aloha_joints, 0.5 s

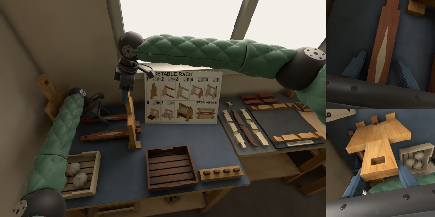R joints 101 -3 -93 67 -75 75 -17, 826 338 291, 2 27 -96, -100 7 0, 60. L joints 64 42 -57 53 95 -90 -90, 964 472 17, -4 -49 -87, -100 8 0, 62. Torso joints 641. Camera 327 294 711, 67 -17 -72, -22 -98 2
[1.121, 0.731, -0.987, 0.920, 1.658, -1.564, -1.567, 0.56, 1.759, -0.046, -1.629, 1.176, -1.302, 1.307, -0.289, 0.54, 0.641]

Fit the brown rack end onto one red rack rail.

[1.126, 0.732, -0.983, 0.921, 1.659, -1.574, -1.563, 0.00, 1.760, -0.046, -1.629, 1.175, -1.301, 1.309, -0.290, 0.45, 0.641]
